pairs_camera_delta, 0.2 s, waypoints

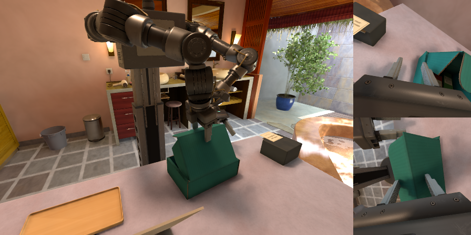R 90 52 575, 14 74 65, 49 52 -70, 66. L 230 71 695, 42 78 -46, -78 6 -62, 50. Base. Camera 455, -1 -92 -39

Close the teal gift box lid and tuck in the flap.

R: position x=+1 y=+31 z=+10 rotation rx=-7.2 ry=+1.7 rz=-3.7 | L: position x=+61 y=-16 z=+24 rotation rx=-8.4 ry=-18.0 rz=+8.5 | base forward=+0 left=+0 turn_left=+0.0
